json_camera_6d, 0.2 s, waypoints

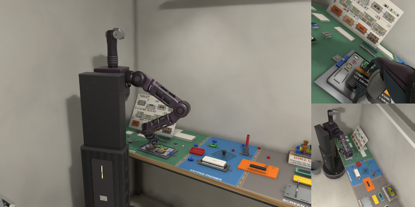R -31 298 1691, -11 94 33, 54 -22 81, 31, tips 13 9 92, 13 68 92, 5 38 53, -8 35 47, -18 35 43. Base. Camera 754, 1 -96 -27
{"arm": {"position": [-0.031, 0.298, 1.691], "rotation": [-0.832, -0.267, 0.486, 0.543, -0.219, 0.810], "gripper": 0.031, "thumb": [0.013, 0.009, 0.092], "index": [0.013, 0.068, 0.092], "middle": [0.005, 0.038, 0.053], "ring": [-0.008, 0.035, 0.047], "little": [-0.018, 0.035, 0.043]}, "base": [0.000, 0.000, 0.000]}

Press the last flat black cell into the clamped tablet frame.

{"arm": {"position": [-0.031, 0.300, 1.692], "rotation": [-0.822, -0.334, 0.461, 0.543, -0.216, 0.811], "gripper": 0.016, "thumb": [0.013, 0.016, 0.091], "index": [0.014, 0.062, 0.091], "middle": [0.005, 0.038, 0.053], "ring": [-0.008, 0.034, 0.047], "little": [-0.018, 0.034, 0.043]}, "base": [0.000, 0.000, 0.000]}
